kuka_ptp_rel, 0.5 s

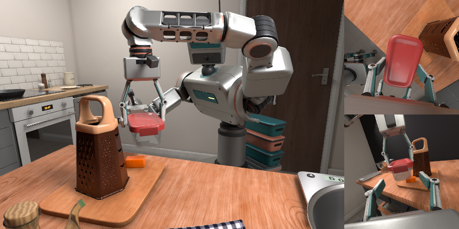R joints 89 4 -60 90 -108 30 -27, 648 258 108, 17 98 0, 98 -17 0, 110. L joints -10 142 46 77 -89 114 67, 670 374 149, 0 0 -100, 99 -17 0, 97. Torso joints 105. Camera 863 1011 315, -40 -89 -23, -91 41 -2

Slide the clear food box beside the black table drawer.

R: PTP_REL {A1 1.01, A2 -4.05, A3 -0.58, A4 -4.98, A5 0.82, A6 -0.87, A7 -1.70}
L: PTP_REL {A1 0.02, A2 0.01, A3 -0.04, A4 -0.01, A5 0.05, A6 -0.04, A7 -0.02}
L: GRIP(87.0)
